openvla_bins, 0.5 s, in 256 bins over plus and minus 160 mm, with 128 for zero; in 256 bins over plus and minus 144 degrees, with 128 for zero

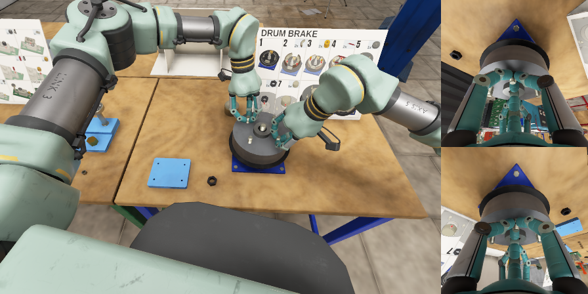R 168 -24 564, -25 38 89, -94 11 -31, 5, tips 0 -8 145, 10 6 145, -10 6 146. L 86 -92 612, 18 74 64, 29 -67 69, 5, tips 0 8 145, 11 -6 146, -9 -6 147. Base. Head 13 54. Camera 565, 0 -59 -81

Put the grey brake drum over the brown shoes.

127 118 115 128 128 128 31 128 112 133 150 137 139 105 140 141 128 118 115 128 128 128 32 128 146 135 150 117 140 105 116 141 128 128 128 128 128
